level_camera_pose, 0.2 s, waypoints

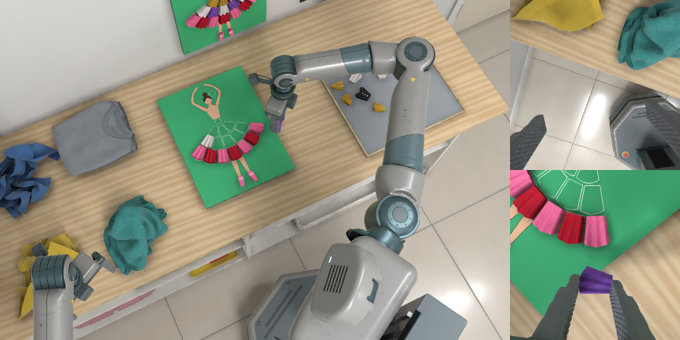R 51 1592 729, -4 99 -13, 40 14 91, 40. L -413 1375 186, 0 100 0, 59 0 81, 128. Base. Camera 2479, -1 94 34, 100 1 0
R513898432496599487540514591040 L397844297500600500559500581128 B500500500

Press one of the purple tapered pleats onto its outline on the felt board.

R492898428497599486519514597034
